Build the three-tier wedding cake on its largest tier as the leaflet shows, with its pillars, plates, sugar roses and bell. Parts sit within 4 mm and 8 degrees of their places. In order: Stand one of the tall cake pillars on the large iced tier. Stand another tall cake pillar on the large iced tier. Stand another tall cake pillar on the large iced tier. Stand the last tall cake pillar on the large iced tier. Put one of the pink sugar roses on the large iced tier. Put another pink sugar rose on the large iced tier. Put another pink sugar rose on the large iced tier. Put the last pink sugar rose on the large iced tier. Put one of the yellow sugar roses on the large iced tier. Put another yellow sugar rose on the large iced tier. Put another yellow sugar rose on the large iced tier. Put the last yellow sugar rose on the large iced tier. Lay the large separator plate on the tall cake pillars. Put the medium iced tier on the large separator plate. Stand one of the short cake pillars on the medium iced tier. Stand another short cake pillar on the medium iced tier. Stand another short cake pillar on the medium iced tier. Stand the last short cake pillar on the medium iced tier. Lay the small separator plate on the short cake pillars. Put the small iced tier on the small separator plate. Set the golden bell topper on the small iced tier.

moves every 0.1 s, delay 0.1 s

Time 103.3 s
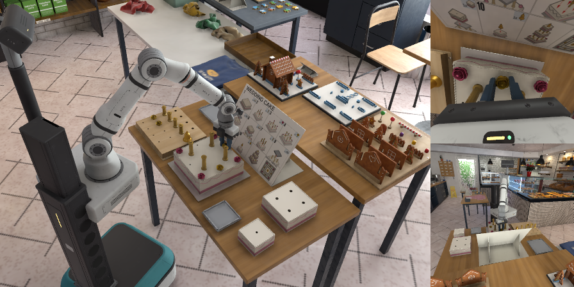C541 R511809597500600500574500433029e441691578

hold
hold
R500501499500500501515
hold
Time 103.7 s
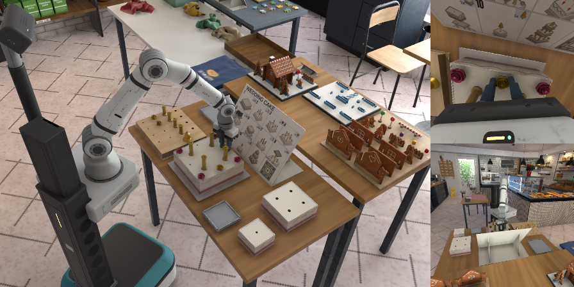C541 R511810597500600500574500433029e442691578

hold
hold
hold
hold
R500496500
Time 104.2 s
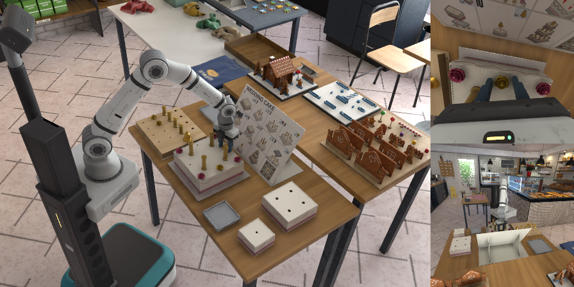C541 R511811596500600500574500433044e442692578

R500490500
R500479500
R500467500
R497457502
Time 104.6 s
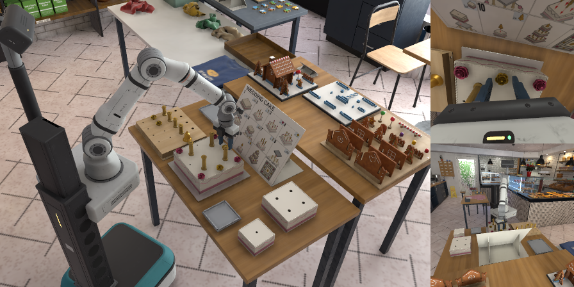C541 R511805596500600500574500433044e440690577

R493451505
R484455512
R474465519500500500500
R465481526
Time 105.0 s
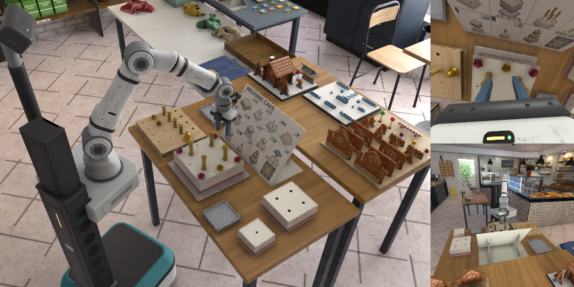C541 R506786600500600500574500433044e430683576

R461495530
R458506532
R458511532
R458514531
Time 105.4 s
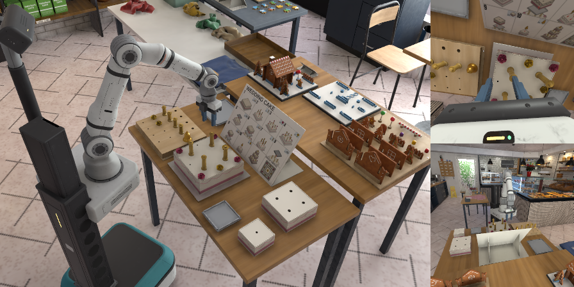C541 R490785613500600499574500433044e419678578

R458514531
R458514531
R458514531501500500500
R458515531
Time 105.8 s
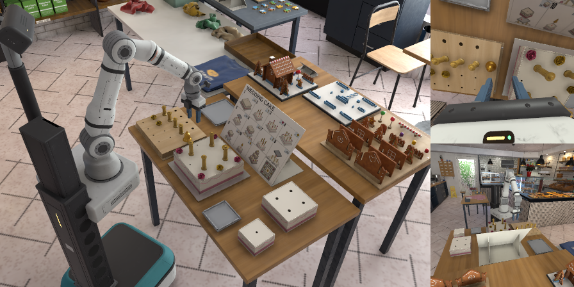C541 R472791626500600499574499433044e412676583

R458515531
R458515531
R458516531
R459517531
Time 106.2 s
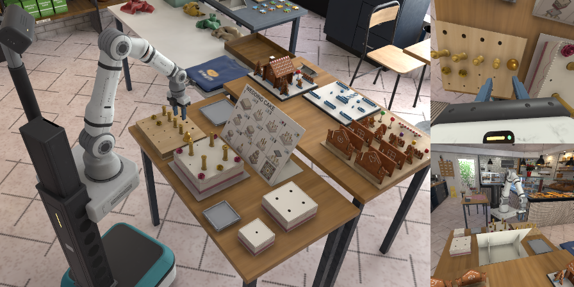C541 R455797639501600499574499433044e407676588

R459518531
R460518531
R460520530
R464521526501500501500
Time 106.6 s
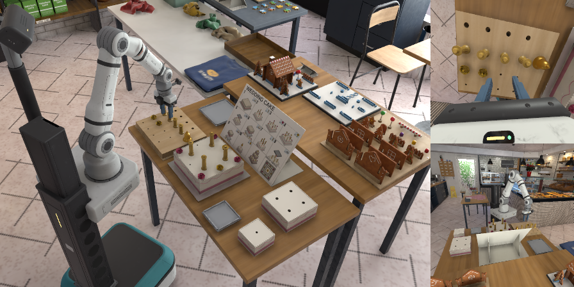C541 R438805652501600499574499433044e404678597

R472522521
R482522514
R492522507
R498518502
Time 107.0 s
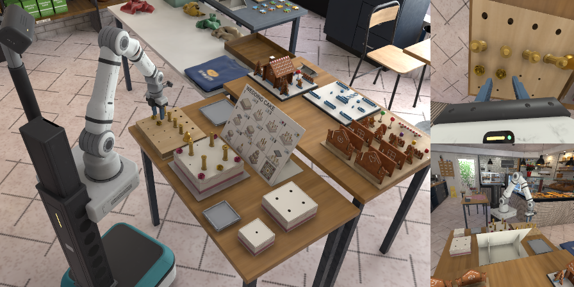C541 R427814660500600500574500433044e402682607

R501510499
R501503499
R500501499
hold
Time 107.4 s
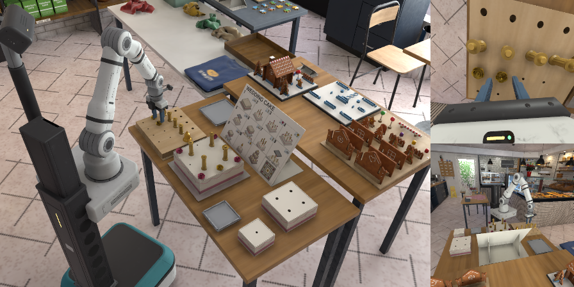C541 R427818660500600500574500433044e403684610

hold
hold
R500503501
R500507501
R500512501
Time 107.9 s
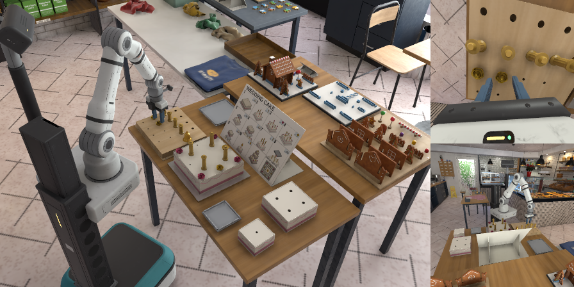C541 R427819660500600500574500433044e404684610

R499515500
R499514500
R500510500
hold
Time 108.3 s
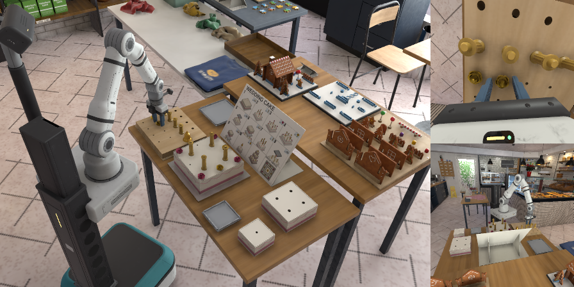C541 R427825660500600500574500433044e405687614

R500501500
R500500500500500500493
hold
hold
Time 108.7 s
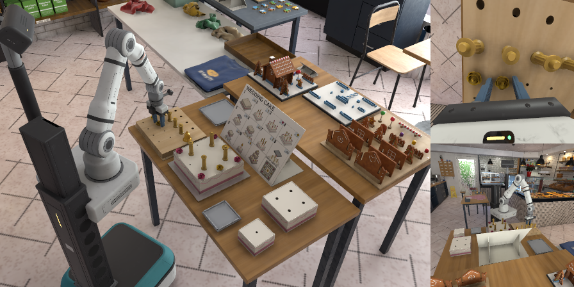C541 R427825660500600500574500433043e406688615

R500500499500500500493
hold
R500500500500500500493
hold
